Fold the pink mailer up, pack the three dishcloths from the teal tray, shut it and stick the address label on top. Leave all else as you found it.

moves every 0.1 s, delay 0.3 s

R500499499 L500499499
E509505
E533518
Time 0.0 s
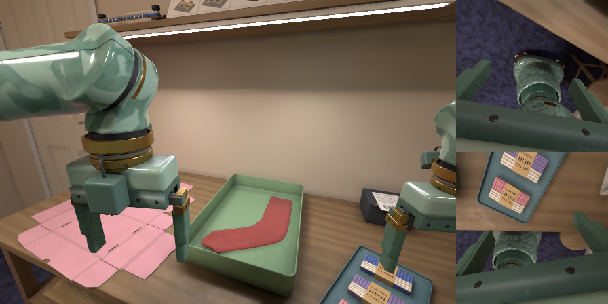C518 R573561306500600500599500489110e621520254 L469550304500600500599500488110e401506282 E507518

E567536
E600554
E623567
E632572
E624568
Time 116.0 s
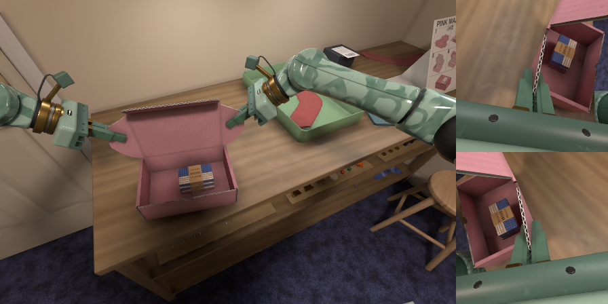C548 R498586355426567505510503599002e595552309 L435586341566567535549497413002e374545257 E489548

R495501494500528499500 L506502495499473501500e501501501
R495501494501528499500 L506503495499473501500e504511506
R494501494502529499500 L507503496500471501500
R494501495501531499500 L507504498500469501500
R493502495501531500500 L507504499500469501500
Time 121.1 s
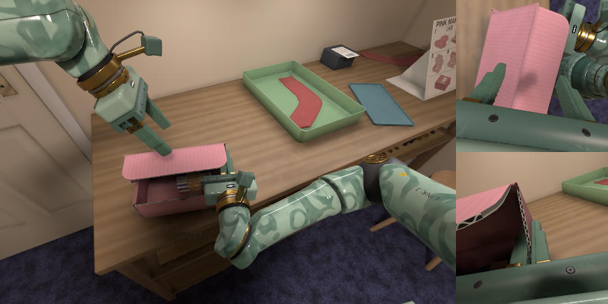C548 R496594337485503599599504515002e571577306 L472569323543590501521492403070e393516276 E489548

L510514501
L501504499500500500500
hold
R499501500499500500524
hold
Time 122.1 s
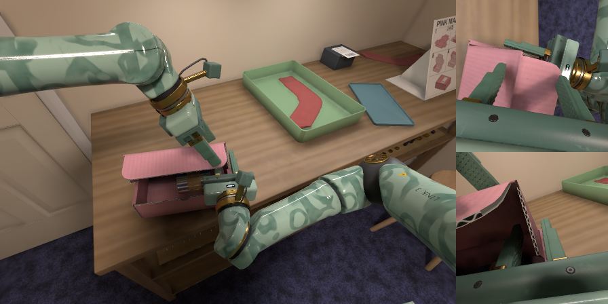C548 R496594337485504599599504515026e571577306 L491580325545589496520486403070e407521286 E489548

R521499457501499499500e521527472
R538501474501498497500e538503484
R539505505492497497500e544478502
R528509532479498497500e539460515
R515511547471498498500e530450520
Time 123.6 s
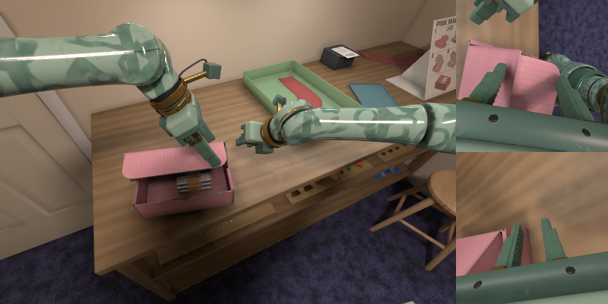C548 R509606357452577543588543522026e601549306 L491580325545589496520486403070e407521286 E489548

R467512502479489517500
R452512491483488518500
R444511484488490515500
R445509482491493511500
R463505486495496506500
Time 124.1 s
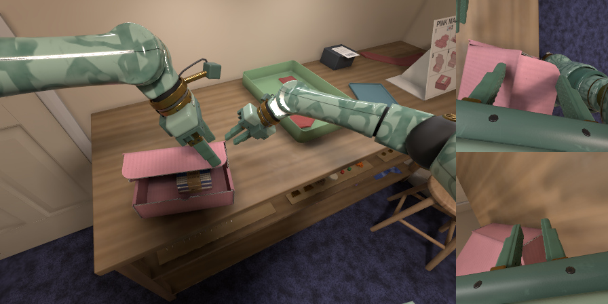C548 R497611363428569500569572513026e588557310 L491580325545589496520486403070e407521286 E489548

hold
R499500499500500501500
hold
hold
R501499496 L497510499507501502500
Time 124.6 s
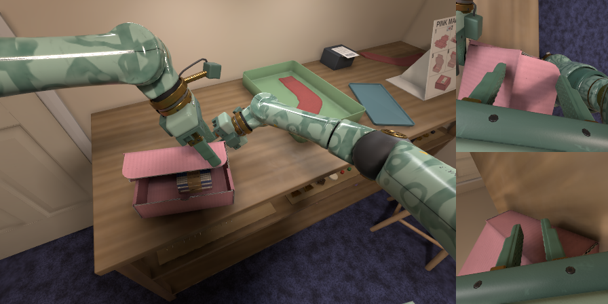C548 R478614357420557485557582510026e569567312 L491580325545589496520486403070e407521286 E489548

R503499493 L495520498514502503500
R502500494 L495523499517502504500
L496523503517501503500
L498522508512500502500
L498523509508500502500
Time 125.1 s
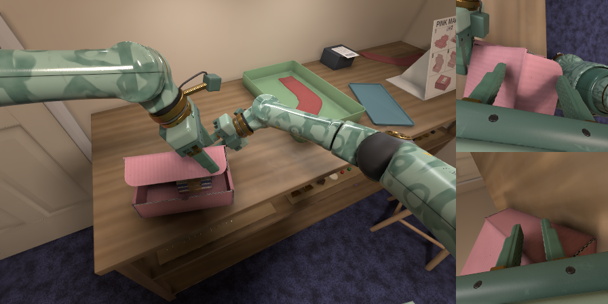C548 R479614356419557485556582510026e571567311 L490585324542590508518500402070e405522286 E489548

L499520506508500502500
L499517501510500502500
L500515499512500502497
L500514498509500502509
L501513494495500499500
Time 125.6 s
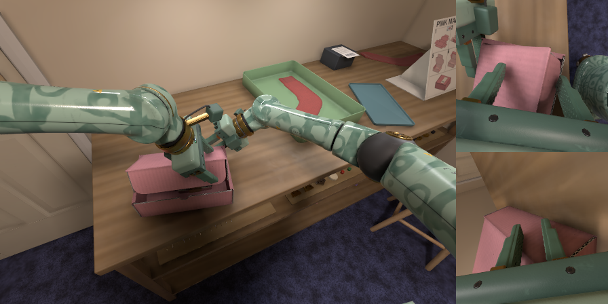C548 R479614355419557485556582510026e571567311 L489596327539589525517520404070e405526286 E489548

L501512492481500497500
L502511491478500496500
L502512490481500497500
L502513492489500498500e505508503
L502512495e503505502
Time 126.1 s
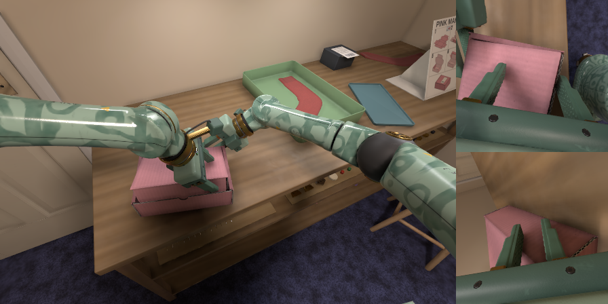C548 R479614355419557485556582511026e571568311 L489602325540590520517514402070e405529286 E489548

L501508496498500500500e502504501
Le500503500
hold
hold
R517480506501500499514 L497479500499500501460
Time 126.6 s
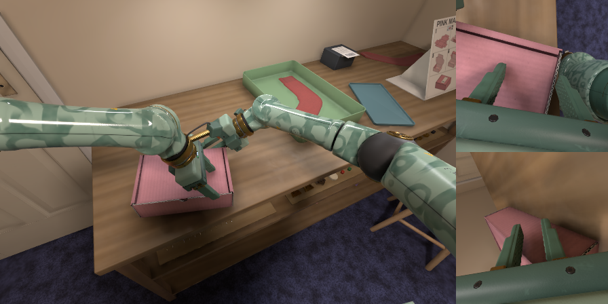C548 R479614355419557485556582510026e571567311 L490607322542590508517501402070e406533287 E489548

R534462510502499498500e530475504 L490459501499500502460
R540457506510494495500e535468503 L476457506499500503460
R536463500518489491500 L461469510499500505470
R530471496523486487500 L451475514498500507500
R525479492525485485500 L450477514498500507500
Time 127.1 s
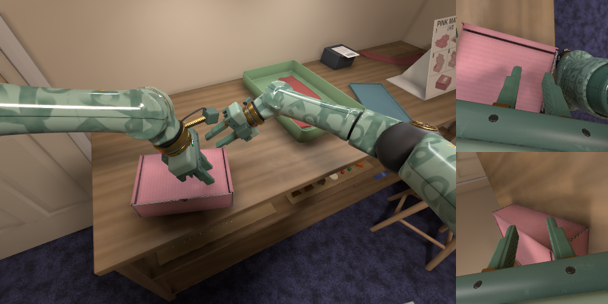C548 R488604358421559486558580514040e577562312 L487597323540591508517501402017e404527286 E489548

R522483490526484485500 L450477514499500507500
R519486489526484486500 L451477514499500508500e489485488
R518487489526484486500 L450477514499500508500e492483489
R517487488526485485500 L454479512499500507500
R517487488526485485500 L471487507499500505500
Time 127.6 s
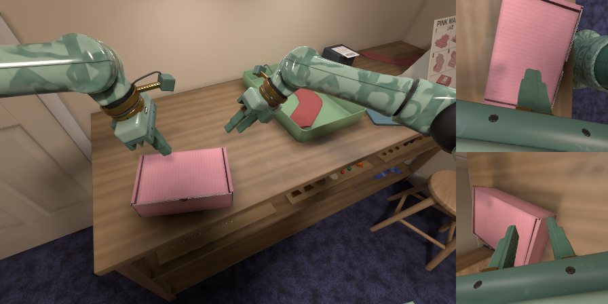C548 R502591355439580500564549560040e592548311 L461584330529596506518501402000e394520278 E489548

R517488489526485486500 L489494503
R518488489526485486500
R517488489525485485500
R516487489525485485500
R515488489524486486500
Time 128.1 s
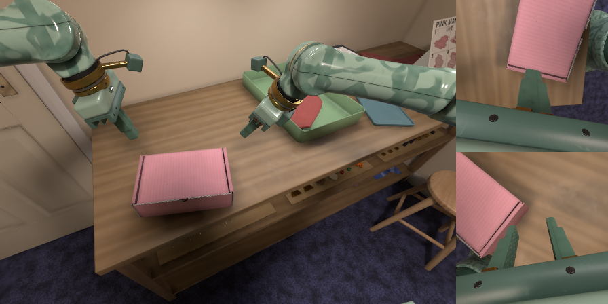C548 R512585349458586528548495588040e601541307 L446578334521598504517500402000e392515274 E489548

R510493493515492492500
hold
hold
hold
R500500499500500500500
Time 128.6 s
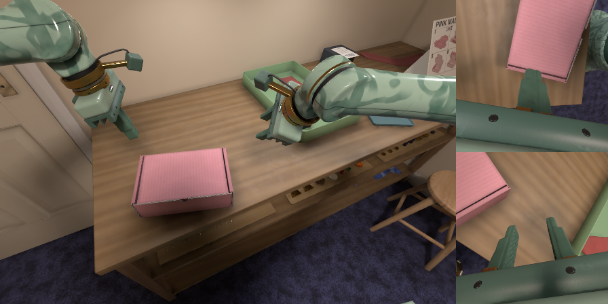C548 R519580345466578552524454585040e608539302 L446578334521598504517500402000e391515274 E489548

B501496501
B502488504
B504480506
B506473508
B507465511
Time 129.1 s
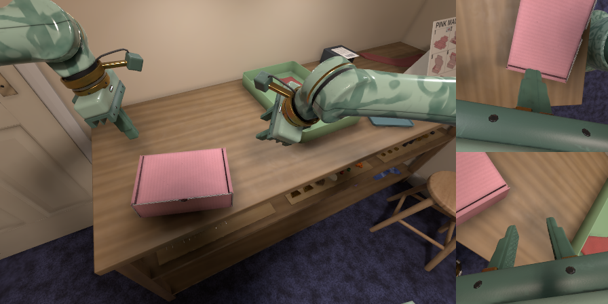C548 R519580345466579552524454585040e609539302 L446578334521598504517500402000e392515275 E489548

B509457514
B510451516
B512445518
B513441519
B514437520
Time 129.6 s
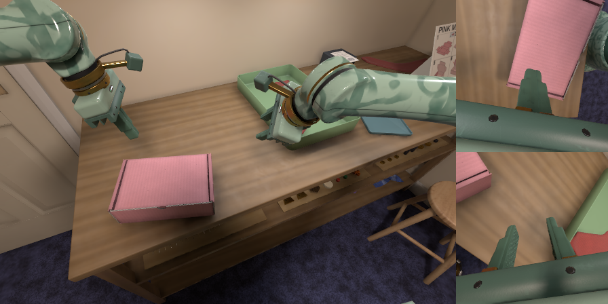C548 R519580345466579552524454585040e607539301 L446578334521598504517500402000e390515274 E489548

B514434521
B515431521
B515430521
B515430522
B515432522
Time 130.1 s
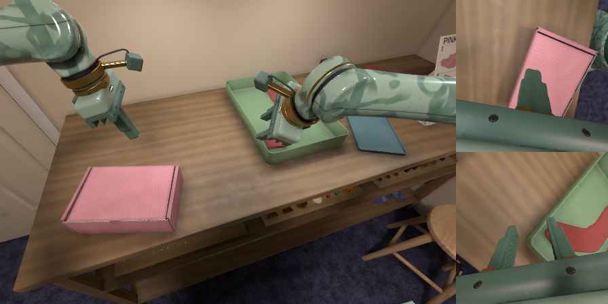C548 R519580345466579552524454586040e606539300 L446578334521598504517500402000e389515274 E489548

B514434521
B514436520
B513439519
B512445518
B510451516
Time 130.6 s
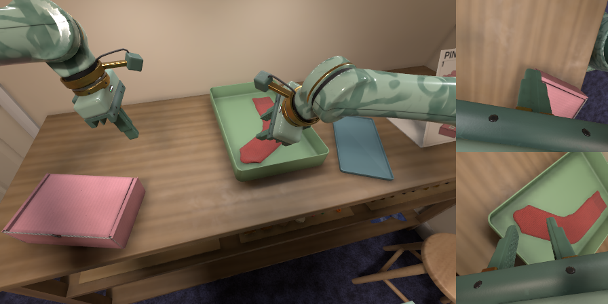C548 R519580345466579552524454586040e606539300 L446578334521598504517500402000e389515274 E489548

B509457513
B508464511
B506471509
B504480506
B502488504
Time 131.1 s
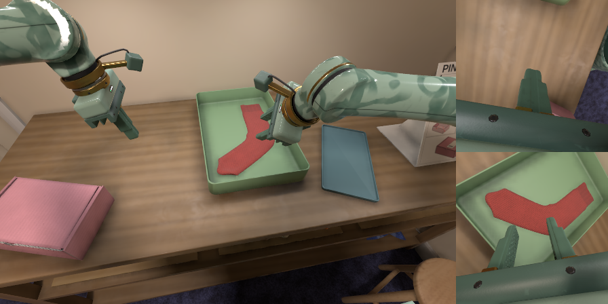C548 R519580345466579552524454586040e607539301 L446578334521598504517500402000e390515274 E489548

hold
hold
hold
hold
hold
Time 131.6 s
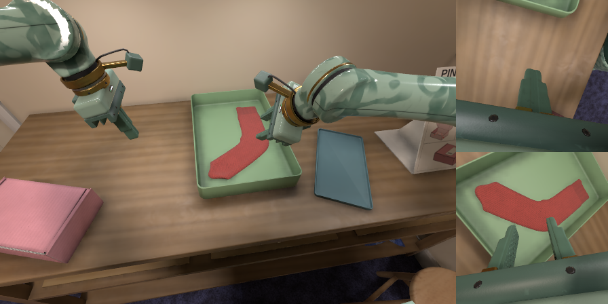C548 R519580345466579552524454586040e608539302 L446578334521598504517500402000e391515274 E489548

R521502515504499497500
R542504530508499494500
R552505536510499493500
R551504535510499493500
R550504536510499493500
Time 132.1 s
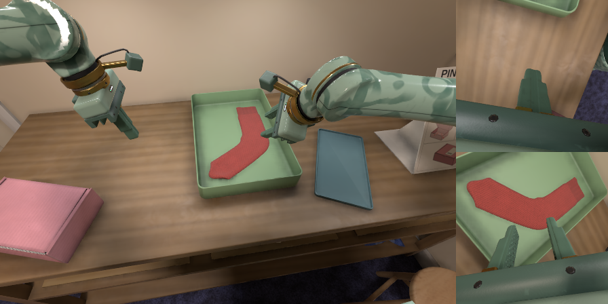C548 R525581350468578554522450584040e611539300 L446578334521598504517500402000e392515274 E489548

R550505536510499493500
R551504535510499493500
R551504535510499493500
R551504536510499493500
R550504536510499493500e504500494
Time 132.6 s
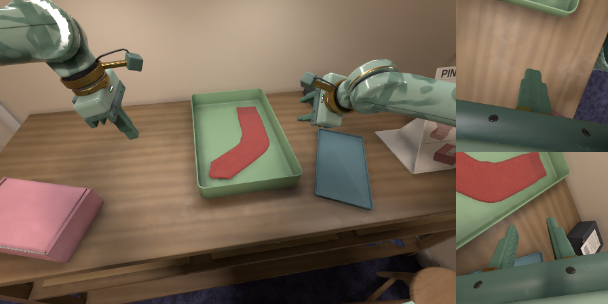C548 R551584369476570567513434574040e621541289 L446578334521598504517500402000e392515274 E489548

R550505536510499493500e502499497
R550504535510499493500
R549505536510499493500
R547508537509499493500
R536518538507500494500
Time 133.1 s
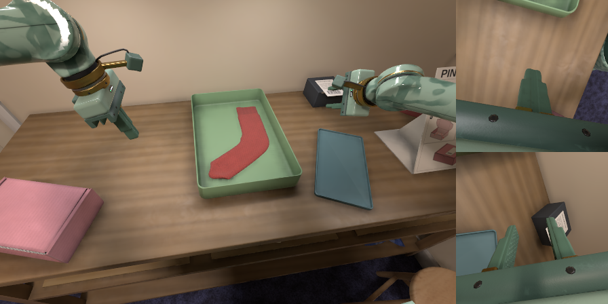C548 R578587389482560578502421561040e624541285 L446578334521598504517500402000e392515274 E489548

R523526536505500496500
R511519523503500498500
hold
R500499500501501500500
hold
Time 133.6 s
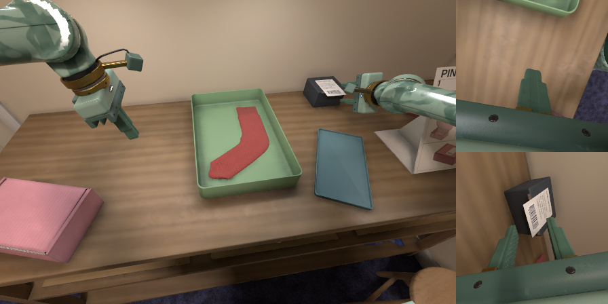C548 R597596409487551585493414551040e617545293 L446578334521598504517500402000e392515274 E489548

hold
R502507509500501500500
R505514516500503500500
R506516520500504500500
R506514522500504500500
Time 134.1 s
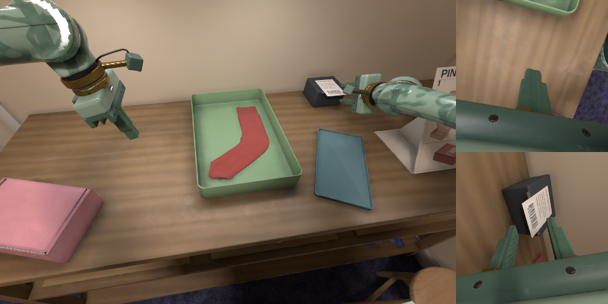C548 R597597410487550586493413550040e616547294 L446578334521598504517500402000e392515274 E489548

R505507525501503499500
R502506524501502499500
R500506515500501500500
R499505507
R500501502500501500500
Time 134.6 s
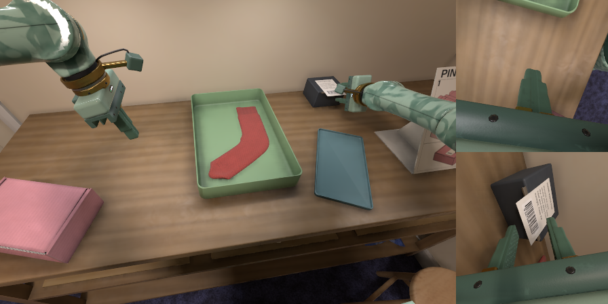C548 R600603422492550586495413549040e602553304 L446578334521598504517500402000e392515274 E489548

R500500500
hold
hold
hold
hold
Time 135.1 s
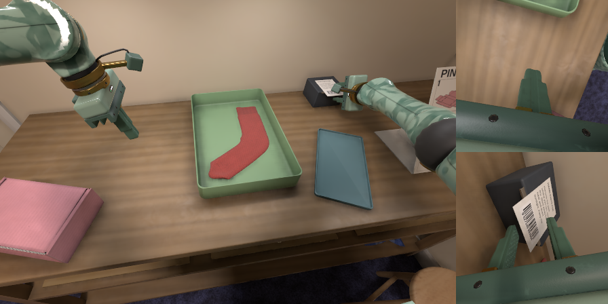C548 R600605425493550586496413550040e591558309 L446578334521598504517500402000e392515274 E489548

hold
R500498500
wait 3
R500500499500500500460
hold
R500499499
hold
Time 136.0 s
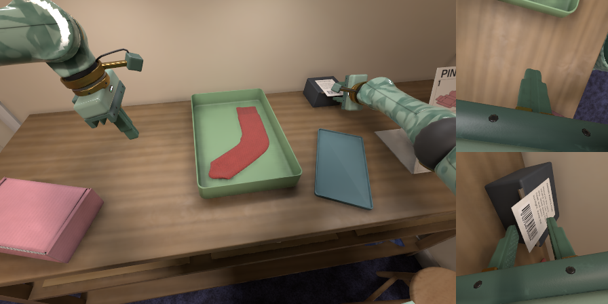C548 R600605425493550586496413550040e590557309 L446578334521598504517500402000e392515274 E489548

hold
hold
R501497498499500500500
R501488491e531477490
R502480483e539463486
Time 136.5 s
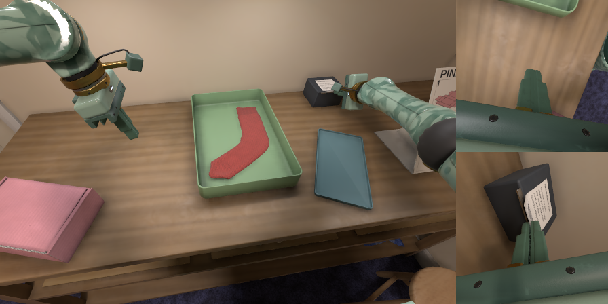C548 R600604425493549587496413549000e592557309 L446578334521598504517500402000e392515275 E489548

R503479475e538465482
R501478474
R499477476499500501500
R499475475
R499473474
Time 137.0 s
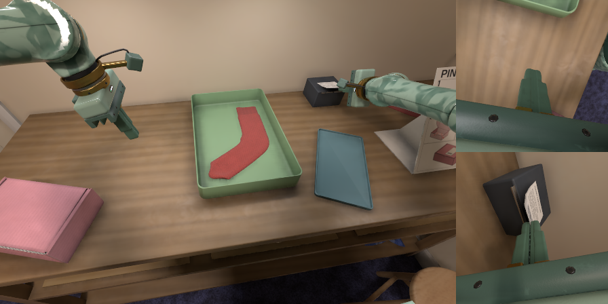C548 R600597420494549587495413549000e605546304 L446578334521598504517500402000e392515275 E489548

R499474475
R499476476
R499476475
R499476475
R499478478
